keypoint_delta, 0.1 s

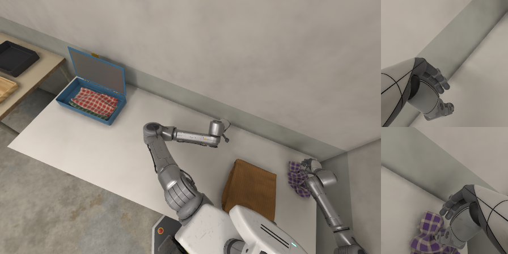R 877 1054 319, 3 100 6, 47 -7 88, 36, tips 14 25 134, 25 77 135, 7 77 135, -11 77 131. L 350 1033 539, 6 100 7, -66 9 -75, 29, tips 15 -28 134, 25 -74 135, 7 -74 135, -11 -74 131. Base. Camera 1982, 12 87 47, 99 -14 0

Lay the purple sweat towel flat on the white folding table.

R505514525501500491493500505t500500500i500500500m500500500r500499500 L500500500496500496502499503t500500500i500500500m500500500r500500500 B500500500
